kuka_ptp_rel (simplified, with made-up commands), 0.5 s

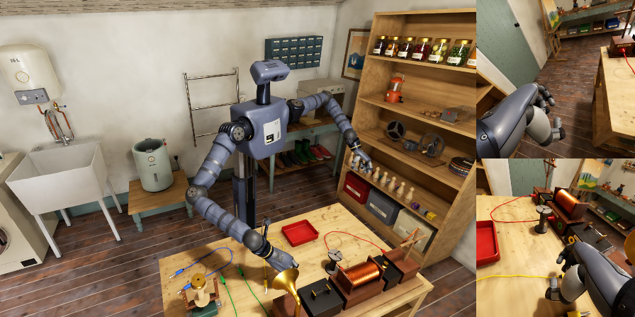R joints 16 56 -27 86 87 -50 -17, 507 -330 915, -14 32 -94, 92 38 0, 18, tips 17 24 107, 17 70 108, 6 44 74, -10 40 66, -21 39 60. L joints 69 94 -100 116 50 -23 68, 440 401 1003, 9 -35 -93, -97 -26 0, 14, tips 17 -26 106, 17 -68 108, 7 -44 74, -10 -40 66, -21 -40 59. Torso joints 832. Base. Camera 895 -862 1798, -67 54 -50, 64 76 -4

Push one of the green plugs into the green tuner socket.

R: PTP_REL {A1 9.28, A2 -0.81, A3 -1.52, A4 -20.16, A5 12.51, A6 -31.88, A7 -45.85}
L: GRIP(14.2)
